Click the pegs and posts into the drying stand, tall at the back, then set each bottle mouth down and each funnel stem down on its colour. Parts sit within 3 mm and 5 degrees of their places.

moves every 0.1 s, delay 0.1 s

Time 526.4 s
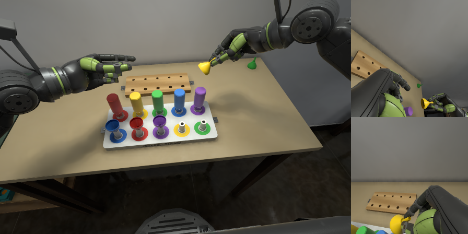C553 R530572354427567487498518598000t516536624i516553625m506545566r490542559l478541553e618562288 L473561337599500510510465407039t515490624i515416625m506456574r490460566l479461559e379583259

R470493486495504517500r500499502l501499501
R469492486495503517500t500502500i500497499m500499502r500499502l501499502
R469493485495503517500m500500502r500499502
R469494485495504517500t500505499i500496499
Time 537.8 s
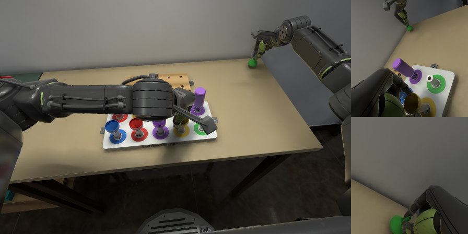C553 R593607412501599513505487599000t515537624i516555626m507544565r490542558l478541553e598564306 L506601325498600508451506413023t516480624i515429625m507455563r490457556l478459551e419563304

R501457499496501513500t501504499i501496499l501500500 L499491499t500510500i500488500m500501503r500501502l500501501
R500456498497501514500t501503499i500497499m500500502r500499502l501499501 L499479499t499511500i500487500m500501507r500502504l501503503
R496458494497501514500t501502499i500498499m500499503r500499503l501499502 L498465499499500499500t499507500i500491500m500502507r500501503l501502505
R488463488496501515500i500498499m500499504r500499503l500499503 L497455499498499497500m500501507r500501506l500501503e498475502
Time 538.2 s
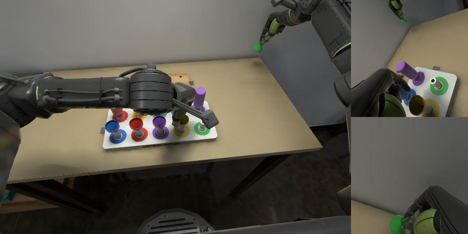C553 R593588412482598509509493599000t515536624i516555626m507544566r490542559l479541553e595556309 L506595325498600508451506413038t516490625i515417625m507456567r490459559l478461553e419561304

R479471483496501516500i500499500m500499503r500499503e510494493 L493459501497497493500m500500505l500500502
R472482477496501514500t501505499i501496499 L488475502495495489500r500501505l500500502
R468489475496501513500t501508498i501492497m500500499r500500499l500500499 L486486504494494485500r500500502
R466495473496501513500m500500497r500500497l500501498 L485493504493493484500m500500501r500500502l501500502
